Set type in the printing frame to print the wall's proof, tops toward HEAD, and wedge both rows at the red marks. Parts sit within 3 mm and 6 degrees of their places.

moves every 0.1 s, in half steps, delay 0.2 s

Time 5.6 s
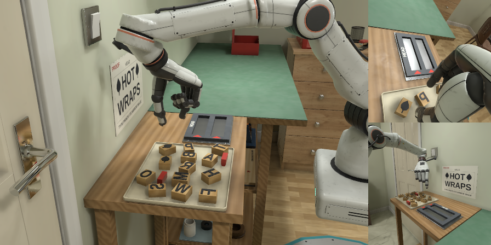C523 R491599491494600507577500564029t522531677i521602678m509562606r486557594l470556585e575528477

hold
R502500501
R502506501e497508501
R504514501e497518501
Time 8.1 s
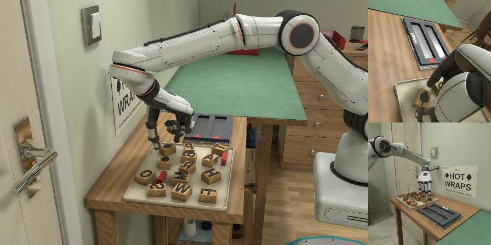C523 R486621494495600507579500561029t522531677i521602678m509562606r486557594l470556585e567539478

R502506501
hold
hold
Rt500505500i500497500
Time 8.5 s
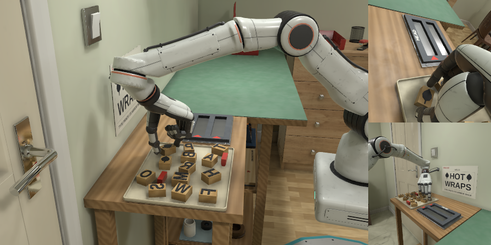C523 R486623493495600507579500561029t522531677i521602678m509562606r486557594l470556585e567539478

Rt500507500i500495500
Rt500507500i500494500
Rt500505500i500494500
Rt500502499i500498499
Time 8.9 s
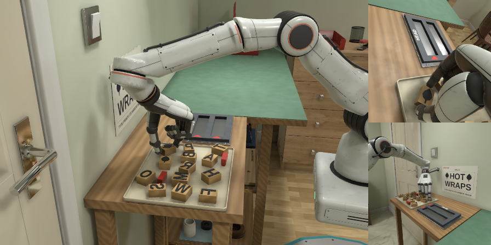C523 R486623493495600507579500561021t522537677i522599678m509561606r486557594l470556585e567539478

Rt500505498i500495498m500500498r500500498l501500498
Rt500508498i500492498m500499495r500500496l501500496
Rr500500496
Ri501493499m500500495r500500496l501501496
Rm500500495r500500496l501501496
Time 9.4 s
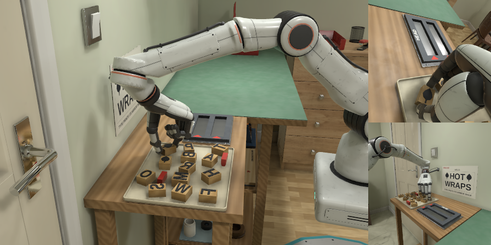C523 R486623493495600507579500561019t521538677i521597678m509561601r486557590l470556582e567539478

Rm500500496r500501496
Rm500500496r500501496l500501497
R502488501m500500496r500501496l500501497
R502478501m500500496r500501496l500501497
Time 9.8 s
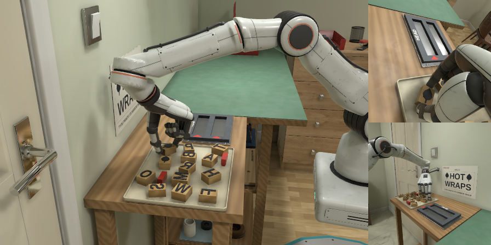C523 R486623493495600507579500561019t521538677i522597678m509561596r486557585l470557577e567539478

R504466501m500501496r500501497l500501497
R503462503
R507464509500492500500m500502498r499502498l500501498
R512472520501480498500
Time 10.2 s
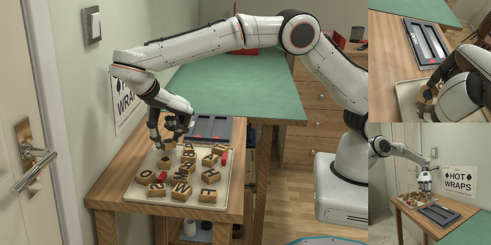C523 R486617494495600507579500561020t521538677i522597678m509562590r486558581l469559573e568538478

R521482536503462499500
R527490553503446499500m500501499r500502499
R534492562503434499500
R538494568503428499500
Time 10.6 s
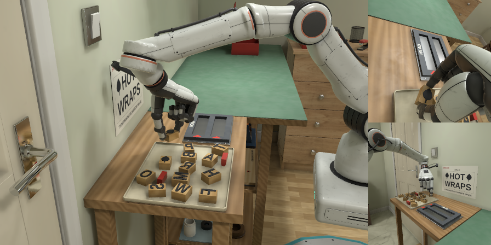C523 R490613501494600506560499580021t521538677i522597678m509564589r486560580l469559572e578528480

R539496571504426500500
R537496570504428500500
R536496567504428500500
R538498568504428501500
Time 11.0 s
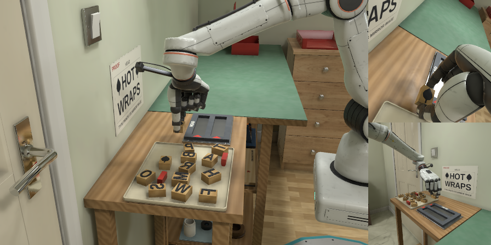C523 R497613516493600504509497600021t521538677i522597678m509564589r486561579l469559572e601516485

R538498568505428504500
R539498566505428504500
R532498555503440503500
R527498547501454503500
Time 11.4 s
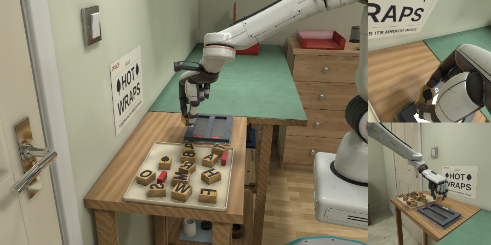C523 R504613530491600501456495590021t521538677i522597678m509564589r486561579l469559572e623511488

R523498541501460503500
R521498536503464503500
R516496530503472503500
R512496524501478503500
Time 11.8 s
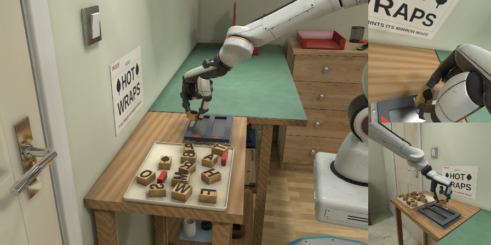C523 R509613538490600499429494570021t521538677i522597678m509564589r486561579l469559572e631510487

R511498521499480502500
R511500521499480502500
R511500521499480502500
R511500521501478503500
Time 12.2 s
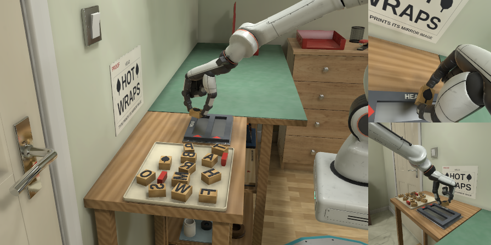C523 R511613543489599498419492558021t521538677i522597678m509564589r486561579l469559572e632510487

R511500521501478503500
R511500521500478500500
R511500521499476502500
R511500521499476502500
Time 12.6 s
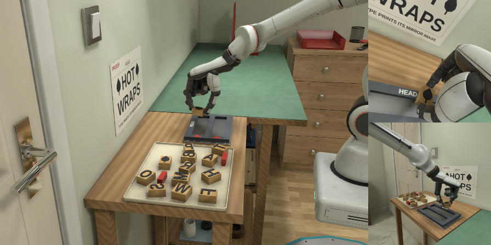C523 R513613548489599497410492544021t521538677i522597678m509564589r486561579l469559572e630510488

R511502521499476502500
R511502521499476502500
R510504523501478503500
R510506519501482503500
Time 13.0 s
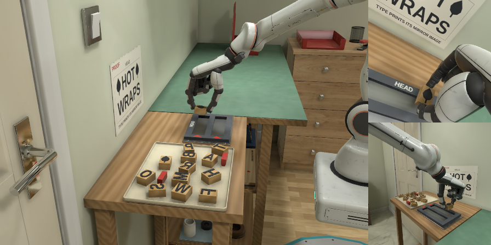C523 R515614552488599495404490527021t521538677i522597678m509564589r486561579l469559572e627510491

R507504509500490500500
hold
hold
hold
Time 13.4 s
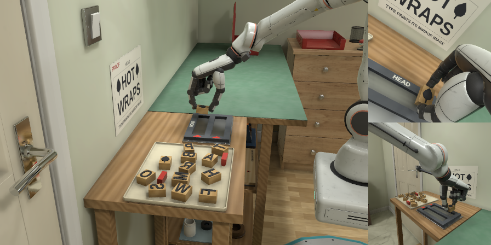C523 R517615555488599494402490518021t521538677i522597678m509564589r486561579l469559572e625511493

hold
R500500500
R501500498
R501500498
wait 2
R506506502499502502500
R509514504499504502500
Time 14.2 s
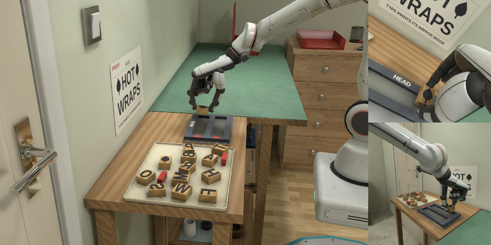C523 R517615555489599494402490518021t521538677i522597678m509564589r486561579l469559572e625511493

R507518503499504502500
R502516501
R500514500
R503508499
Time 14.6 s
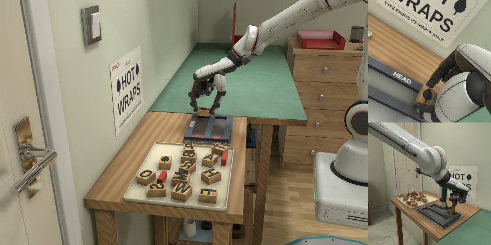C523 R518618555487599494403489521021t521538677i522597678m509564589r486561579l469559572e624511494

R507504498
R510500497
R505502498498500493500
R500504500498500484500t502506499
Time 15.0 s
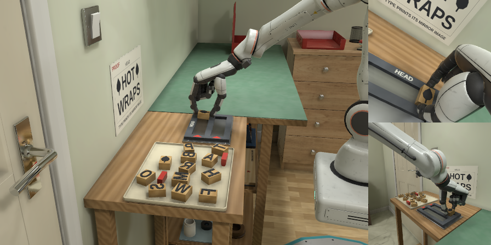C523 R518620555487599494403489521021t521539677i521598678m509564589r486561579l469559572e624511494

R497506501496500483500
R499504504498500489500
R500502506
R500500506
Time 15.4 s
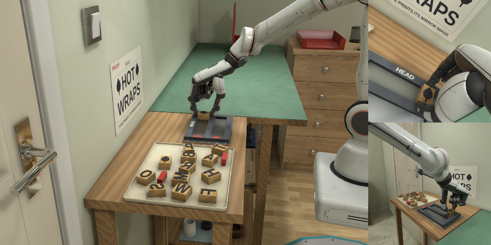C523 R518621555496600492402498521020t522540676i521599678m509564589r486561579l469559572e621511496

R500498504498500499500
R501498503
hold
hold
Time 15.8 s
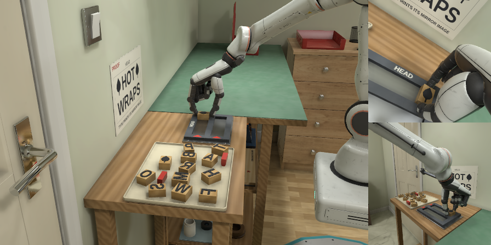C523 R518621556497600491402499521020t523540677i521599678m509564589r486561579l469559572e620512497

Rt500504499i501493499
Rt500501500i500498500
Rt500499500i500501500
Rt500499500i500501500
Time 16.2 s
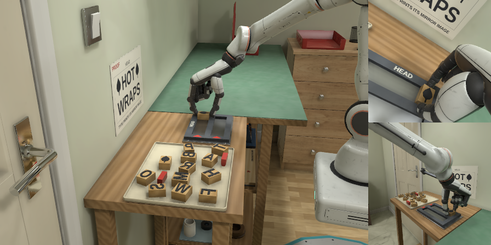C523 R518621557497600491402499521021t523539677i522599678m509564589r486561579l469559572e620512497

Rt500498500i500502500
Rt500498500i500502500
Rt500494500i500504500m500499503r500499502l500499502
Rt500494500i500502500m500499508
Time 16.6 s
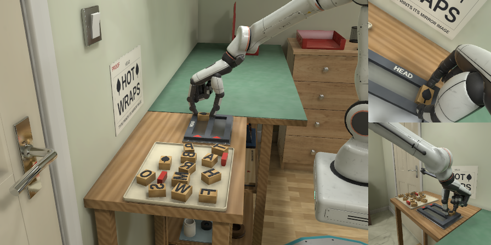C523 R518621557498600491402499521024t522537677i521601678m509564589r486561579l469559572e620512497

Rt499496500i500500499m500499508r500497508l501497507
Rt499498500m500500509r500498506l501499504
Ri500499500m500499508l501498507
R501490498m500500503r500498505l501499506
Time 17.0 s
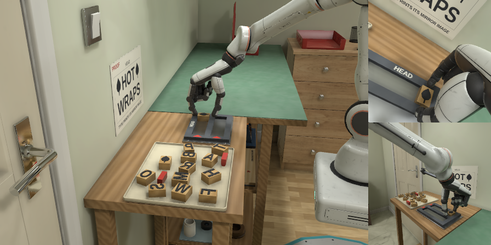C523 R518621557498600491402499521030t522532677i521603678m509563597r486558585l469557577e620512497

R501482498m500500503
R502474501m500500503r500500503
R502474501r500501502l500500501
R502482501r500501502
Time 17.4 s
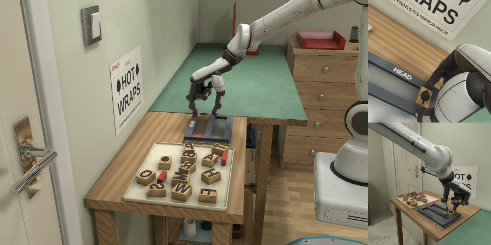C523 R518618557497600491402499521030t521531677i521602678m509562604r486556591l470556584e621511496

R500492500r500500502
hold
hold
hold
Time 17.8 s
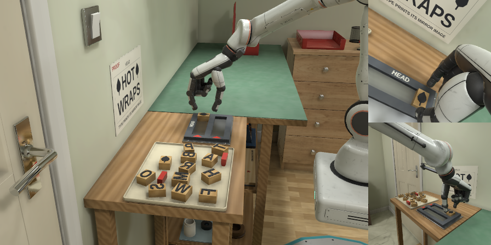C523 R518615557497600491402499521030t521531677i522602678m509562605r486557594l469556584e622511496

R502492484500496500500
R502486462502492501500
R499486429503484499500
R499492403503478499500
R498496383503474499500
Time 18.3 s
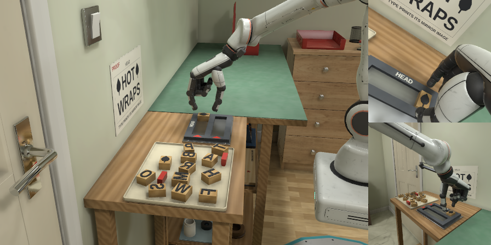C523 R518614551498600492401499517030t521531677i521602678m509562605r486557594l469556584e625511492

R499498375502472501500
R497498368500470500500
R497498368500468500500
R498500371500470500500
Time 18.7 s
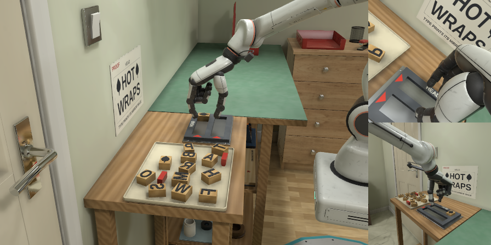C523 R517613526500600495400499497030t521531677i522602678m509562605r486557594l469556584e633510486

R498500371500470500500
R498498371500470500500
R498500371500470500500
R498500371499470502500
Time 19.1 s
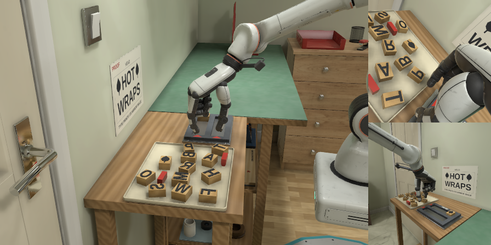C523 R517613498501600498403500474030t521531677i522602678m509562605r486557594l469556584e639510485

R498500371499470502500
R499502380497472501500
R497504390497474501500
R499506420497482501500
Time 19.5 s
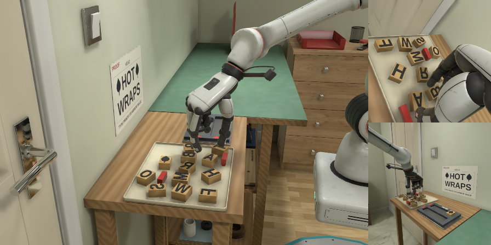C523 R516614470501600501412501453030t521531677i522602678m509562605r486557594l469556584e638510487

R499508452497490503500
R500504478495496502500
R500502494496498500500
hold
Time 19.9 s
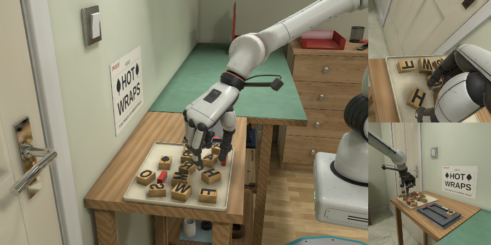C523 R516615455500600502418501443030t521531677i522602678m509562605r486557594l469556584e635510487

hold
hold
R502498501
R502502501500502500500
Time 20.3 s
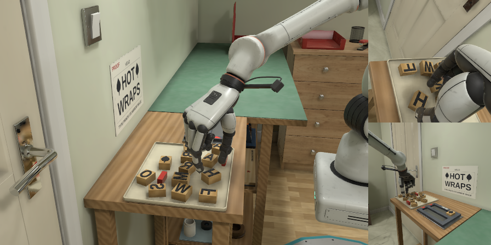C523 R516615454500600500418500443030t521531677i522602678m509562605r486557594l469556584e635510487

R503510503500504500500
R505520504500504500500
R503524503
R501524503
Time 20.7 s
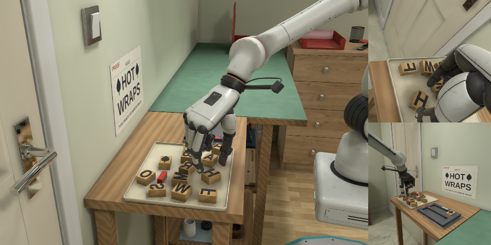C523 R516617455500600500417500444030t521531677i522602678m509562605r486557594l469556584e634510487

R501520503
R502514501
R502510501
hold
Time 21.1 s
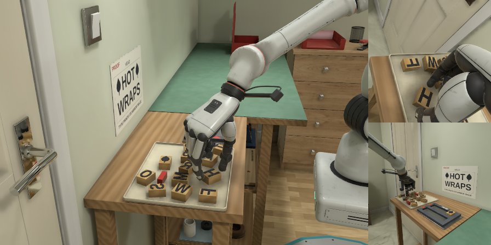C523 R517622455500600500417500445030t521531677i522602678m509562605r486557594l469556584e632510487

hold
hold
R500500500t500506500i500494500
Ri500489500
Rt500506500i500494500
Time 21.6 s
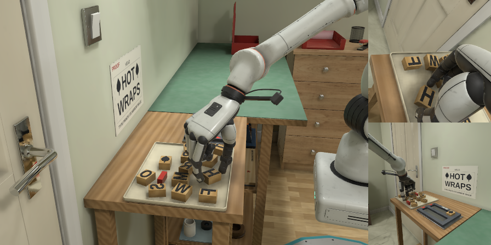C523 R517623455500600500417500445030t521531677i522602678m509562605r486557594l469556584e632510487

Rt500501500i500499500
Rt500504499i500496499m500500499r500500499
Rt501508498i501492498m500500495r500500496l501501496
Ri501491498
Rt500508498m500500495r500500496l501501496
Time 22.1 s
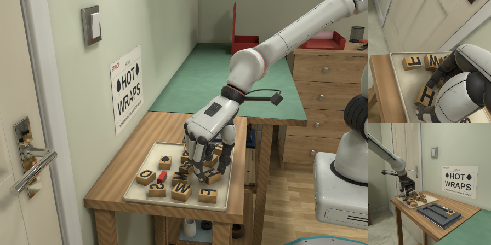C523 R516623455500600500417500445022t522536677i522596678m509562605r486557593l469556584e632510487

Rm500500496r500500496l501501497
Rm500500496r500500496l501501497
Rm500500496r500501496l500501497
Rm500500496r499501496l500501497
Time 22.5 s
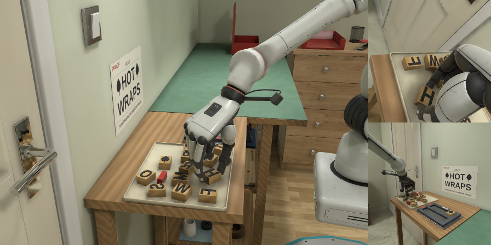C523 R516623455500600500417500445021t521537676i522595678m509562598r486557587l470557579e632510487

Rm500500496r499501496l500501497
R501498503m500500496r499501497l500501497
hold
Rm500501497r500502498l500501498
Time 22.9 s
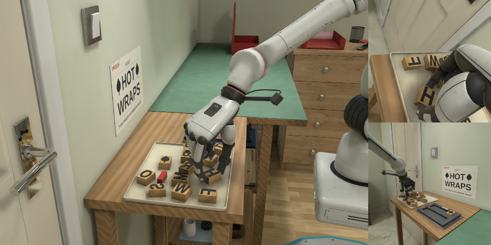C523 R516623455500600500417500445021t521537676i522595678m510562592r486558582l469559575e632510487

hold
hold
R501488503m500501500r499502499
R501478503
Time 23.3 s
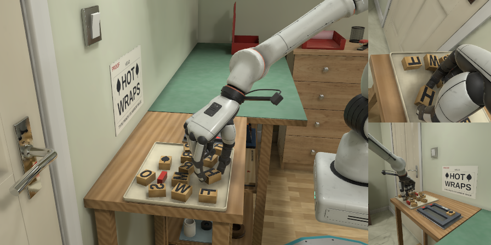C523 R516623455500600500417500445021t521537676i522595678m510563589r486560580l469560572e632510487

R501466503
R501462503500502500500
R501462515500504500500
R500470532500508500500
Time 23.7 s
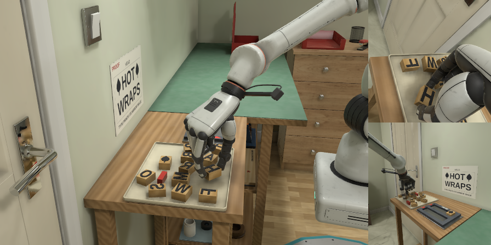C523 R516618455500600500417500445022t521537676i522595678m510564589r485561579l469560572e635510487

R500480562499514502500
R500490588497520501500
R501498608499526504500
R501500614500528504500
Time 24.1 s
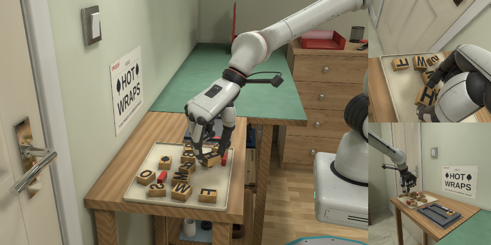C523 R516613465499600499412499452022t521537676i522595678m510564589r485561579l469560572e640510486

R500500616501528503500
R500500616501528503500
R500500616501528503500
R502500618503528503500
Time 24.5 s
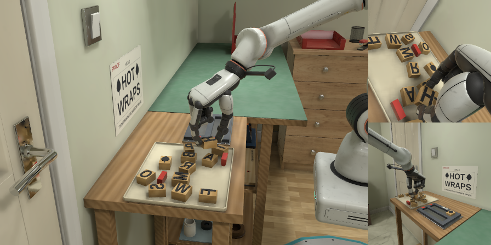C523 R516612489496600498404495471022t521537676i522595678m510564589r485561579l469560572e642511484

R499500620504530501500
R500500618504530501500
R500502618503530503500
R500502616503528503500
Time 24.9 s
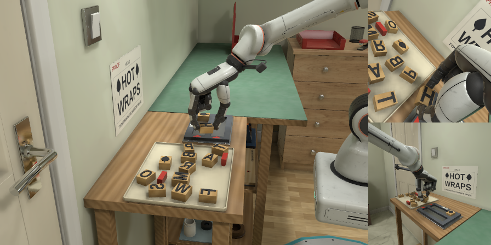C523 R516612514493600498401493492022t521537676i522595678m510564589r485561579l469560572e638510484

R500504611505526504500
R501508599506524502500
R500510573504518501500
R500510545504512501500
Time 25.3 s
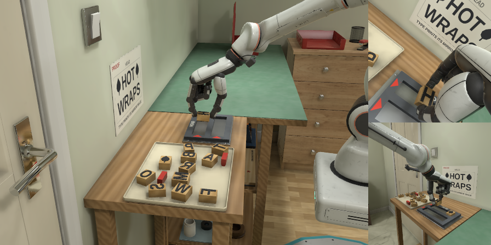C523 R515613539491600500401491512022t521537676i522595678m510564589r485561579l469560572e631510487

R500506522
hold
hold
hold
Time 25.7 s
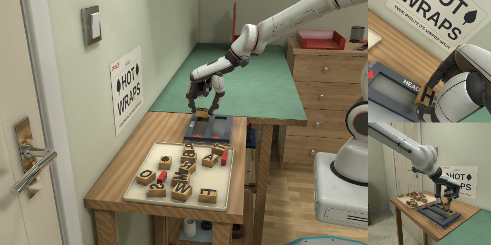C523 R515615547490599501402490520022t521537676i522595678m510564589r485561579l469560572e629510488

hold
hold
R502508501503502499500
R504516501504504500500
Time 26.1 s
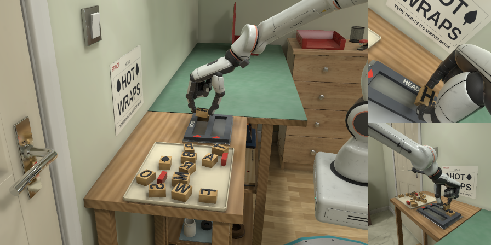C523 R515615547490599502402490519022t521537676i522595678m510564589r485561579l469560572e629510488

R504520501
R502518501
R502514501
R502508501
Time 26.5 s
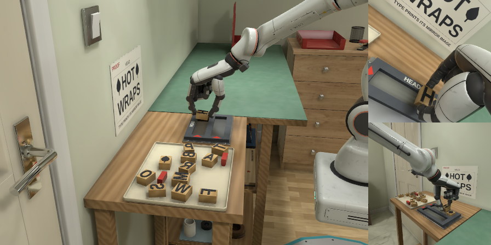C523 R516618547491599504403490521022t521537676i522595678m510564589r485561579l469560572e629510489

R507502498
R510500497
R505500498498500493500
R500504500498500484500t502507499i501491498
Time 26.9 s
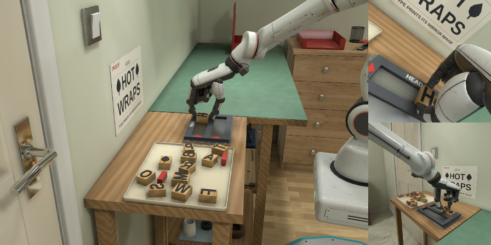C523 R516620547490599504403490521022t521537676i522596678m510564589r485561579l469560572e629510489

R497506501498500484500
R499504502498500489500
R500502506
R500500511499500497500
